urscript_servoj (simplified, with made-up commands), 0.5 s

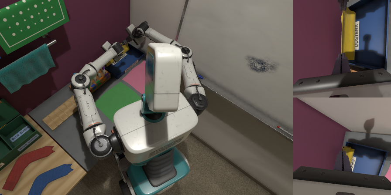R joints 93 24 -90 52 -98 55 -86, 770 -190 858, 60 16 -78, -69 -38 -61, 2. L joints 99 1 -100 62 -116 71 7, 690 -8 857, 64 6 -77, -66 -47 -59, 2. Torso joints 208. Base. Camera -209 239 1799, 44 -30 -85, -46 -89 8
right: servoj([1.6196, 0.4276, -1.5679, 0.9022, -1.7074, 0.9618, -1.5057])
right: rq_move(251)
left: servoj([1.7209, 0.0106, -1.7476, 1.0760, -2.0232, 1.2346, 0.1278])
left: rq_move(250)
set_torso([0.208])
set_base([0.000, 0.000, 0.0000])

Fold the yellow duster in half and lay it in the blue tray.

right: servoj([1.6278, 0.4342, -1.5584, 0.9101, -1.7118, 0.9412, -1.5117])
right: rq_move(255)
left: servoj([1.7408, 0.0048, -1.7608, 1.0818, -2.0532, 1.2455, 0.1511])
left: rq_move(254)
set_base([0.000, 0.000, -0.0002])
